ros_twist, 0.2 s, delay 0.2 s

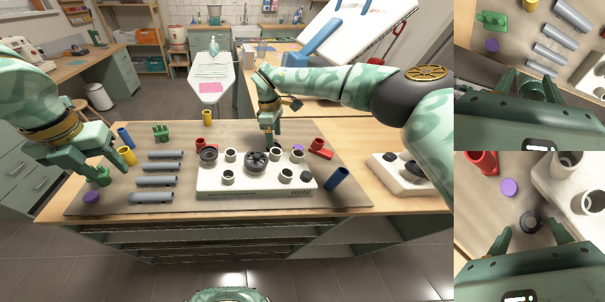R 575 -190 61, -16 -29 -94, -87 50 0, 76. L 382 265 144, 7 -4 -100, 23 -97 5, 57. Base. Camera 165 -2 429, 69 -2 -72, -3 -100 0

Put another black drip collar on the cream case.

right_twist: {linear: {x: 0.000, y: 0.000, z: 0.000}, angular: {x: 0.00, y: 0.00, z: 0.00}}
right_gripper: {position: 0.076}
left_twist: {linear: {x: -0.010, y: 0.178, z: -0.123}, angular: {x: 0.02, y: 0.10, z: 0.44}}
left_gripper: {position: 0.057}
cmd_vel: {linear: {x: 0.000, y: 0.000}, angular: {z: 0.00}}
